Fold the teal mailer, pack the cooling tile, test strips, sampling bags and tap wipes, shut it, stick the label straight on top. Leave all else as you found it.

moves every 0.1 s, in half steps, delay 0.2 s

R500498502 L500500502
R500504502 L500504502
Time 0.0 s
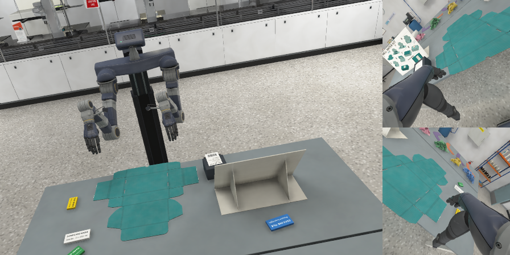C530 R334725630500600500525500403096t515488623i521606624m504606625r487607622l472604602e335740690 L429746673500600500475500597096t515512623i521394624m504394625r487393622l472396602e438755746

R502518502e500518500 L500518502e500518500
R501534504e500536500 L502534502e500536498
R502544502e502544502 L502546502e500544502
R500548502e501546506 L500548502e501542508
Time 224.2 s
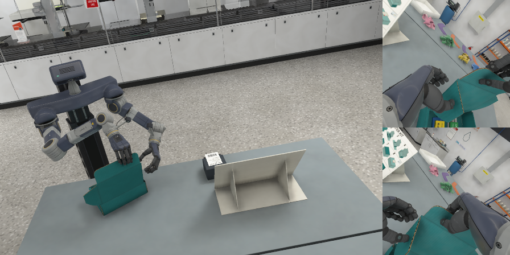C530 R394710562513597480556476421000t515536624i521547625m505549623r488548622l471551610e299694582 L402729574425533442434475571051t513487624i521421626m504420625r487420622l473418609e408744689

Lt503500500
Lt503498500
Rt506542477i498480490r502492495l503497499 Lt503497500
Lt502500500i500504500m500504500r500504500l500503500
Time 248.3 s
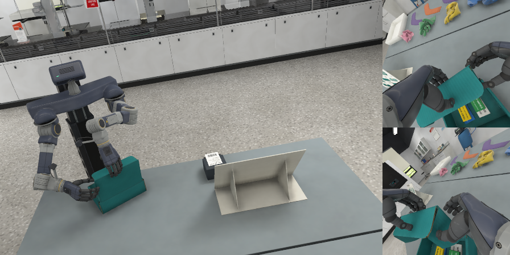C530 R346729545580531552550514415050t515509624i521575625m504575625r487575622l472577609e253751597 L367720561483596524445471579044t515482624i521423625m504423625r488423622l473420609e385688641

R439500501478482502500t500506500
R446500514469476502500
R448500520466472503500
R450502522466472503500
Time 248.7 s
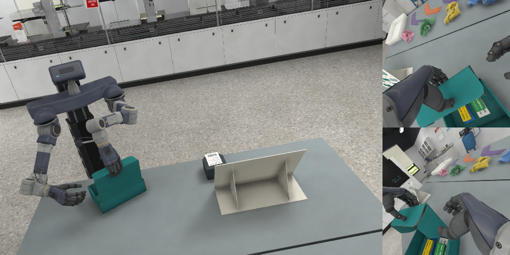C530 R331729542574538555558504419042t515518624i521574625m504575625r487575622l472577609e248749596 L367720561484596524445471579044t515482624i521423625m504423625r488423622l473420609e385688641

R454502522467474501500 Lt502498500
R472500514480484500500
hold
hold
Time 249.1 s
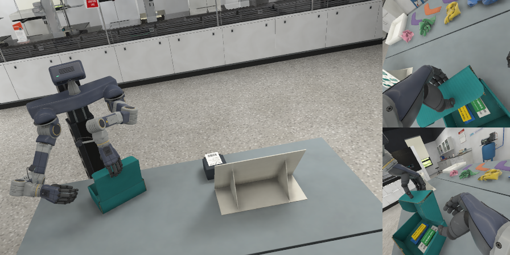C530 R320730547563553557573487433041t515519624i521574625m504575625r487575622l472577609e245748596 L367720561484596524445471579044t515482624i521423625m504423625r488423622l473420609e385688641

R501498503
Lt502498499
hold
R499500502
Lt502498500
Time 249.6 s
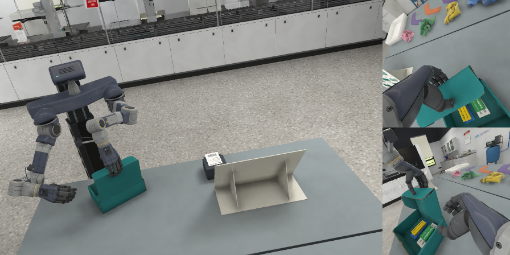C530 R319730547562554557573486433041t515519624i521574625m504575625r487575622l472577609e245748596 L367720561484596524445471579045t515483624i521423625m504423625r488423622l473420609e385688641

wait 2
Rt504503501i500504500
Rt527515499i501519499m500513503r500505501 Lt502498501
Rt548536487i503541492m500538501r499525501l497508499
Rt547555469i505557478m500556491r497545494l493522494
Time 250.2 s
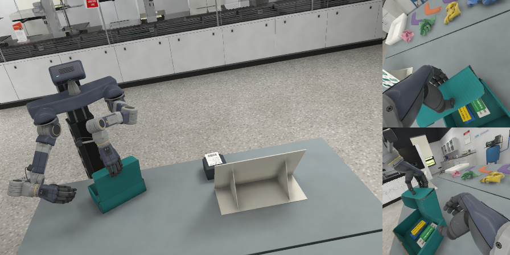C530 R319731547562554557573487433041t518520625i521577625m504575626r487575622l472577609e245748596 L367720561484596524445471579045t515483624i521423625m504423625r488423622l473420609e385688641

Rt521563457i504542479m500557478r496556480l490536484
Rt494552462i502523484m500535482r497542477l492533481
Rt486530477i501508493m500517488l495522484
Rt490511493i501502498m500503497
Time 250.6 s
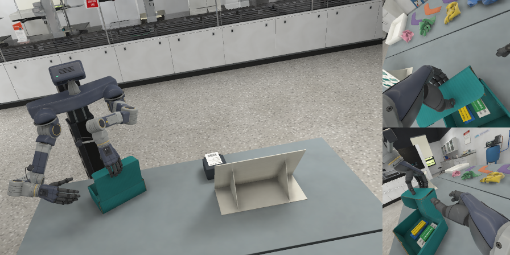C530 R319731547562554557573487433039t572583589i526635606m504639614r484630611l463607599e245748596 L367720561484596524445471579045t515484625i521423625m504423625r488423622l473420609e385688641

Rt498496507i501493506m500476514r500492507l499501499
Rt493488514i502486512m501420512r502451521l503476515 Lt501498499
Rt484482517i502479515m501398472r506406499l511433510
Rt474482512i501478513m501425445r507410452l517421476
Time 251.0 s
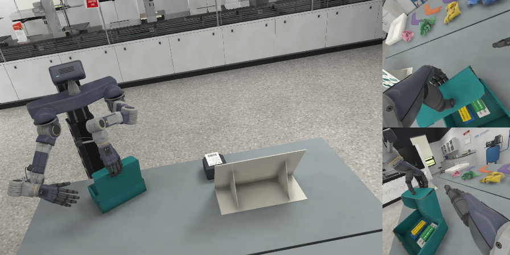C530 R319731547562554557573486433019t559599580i527635606m504632618r483636606l460620589e245748596 L367720561484596524445471579045t515484625i521423625m504423625r488423622l473420609e385688641

Rt481488507m501472451r504449442l512447454 Lt501497500
Rt491494502i500492503l508483459
Rt497497501m500500493l503500482
Rt500498500m500501494r500501494l501500494
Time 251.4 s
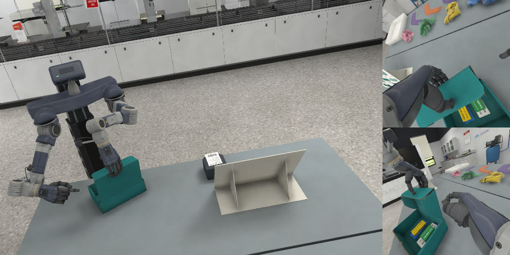C530 R319731547562554557573487433000t533580595i528611621m506539571r490537567l477537565e245748596 L367720561484596524445471579045t515484624i521423625m504423625r488423622l473420609e385688641

R496508509488494502500t500498500
R489522521473482502500t500499499r500500498l500500499
R485530531464476502500r500500499
R484532532460474503500
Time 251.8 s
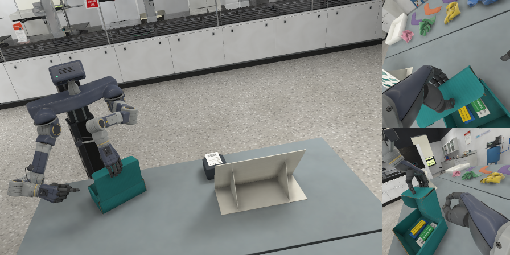C530 R318732548559558556576483437000t533578595i529610621m506540564r490538559l478537555e244749597 L367720561484596524445471579045t515483624i521423625m504423625r488423622l473420609e385688641

R485532531458474502500e489506511
R487530531460474503500
R487528531460474503500
R489526532459472505500
